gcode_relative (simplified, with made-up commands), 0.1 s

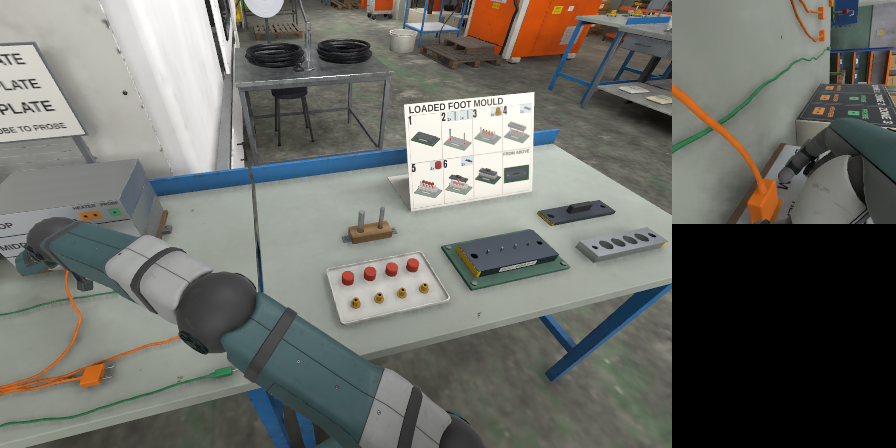R 617 627 52, 69 2 -73, -5 100 -2, 27, tips 17 18 124, 15 77 125, 6 44 67. Base. Head -15 42. Camera 21 152 575, 72 -19 -67, -26 -97 0

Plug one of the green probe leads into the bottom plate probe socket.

G91 G1 X-11.0 Y-4.4 Z10.3 A1.1 B1.7 C-1.2 S28.7
M100 (thumb) 0.3 1.6 0.1
M100 (middle) 0.0 -0.8 3.1
